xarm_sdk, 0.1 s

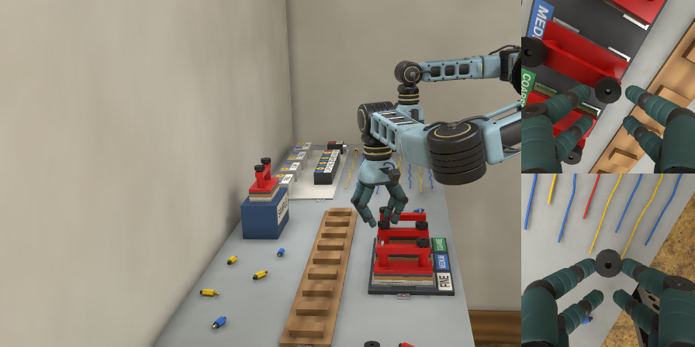R 371 -454 133, 0 0 -100, -92 -39 0, 22, tips 19 -19 131, 19 20 131, -19 13 129, -19 -13 130. L 441 111 106, -1 0 -100, 90 44 -1, 33, tips 18 25 131, 19 -25 131, -19 -24 131, -19 24 131. Base. Camera 387 1659 596, 19 -95 -24, -98 -18 -6
right.set_servo_cartesian([371.2, -454.1, 133.0, -179.9, -0.2, -67.1])
right.set_gripper_position(166)
right.move_thumb(18.8, -18.5, 131.1)
right.move_index(18.6, 19.5, 131.0)
right.move_middle(-18.6, 12.9, 129.5)
right.move_ring(-18.6, -12.7, 129.5)
left.set_servo_cartesian([440.6, 111.4, 106.0, -179.5, 0.1, 115.9])
left.set_gripper_position(254)
left.move_thumb(18.2, 24.6, 131.1)
left.move_index(18.6, -24.9, 131.4)
left.move_middle(-18.6, -24.4, 131.2)
left.move_ring(-18.6, 24.3, 130.9)
base.move(0.0, 0.0, 0.0)

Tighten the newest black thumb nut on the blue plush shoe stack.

right.set_servo_cartesian([371.2, -454.2, 133.0, -179.9, -0.2, -67.1])
right.set_gripper_position(48)
right.move_thumb(18.8, -14.5, 130.0)
right.move_index(18.6, 12.7, 129.0)
left.set_servo_cartesian([448.3, 118.3, 106.2, -179.9, -0.3, 150.7])
left.set_gripper_position(253)
left.move_thumb(18.8, 25.2, 131.1)
left.move_index(18.6, -24.8, 131.5)
left.move_middle(-18.6, -24.0, 131.3)
left.move_ring(-18.6, 24.2, 130.9)
base.move(0.1, -0.2, 0.0)
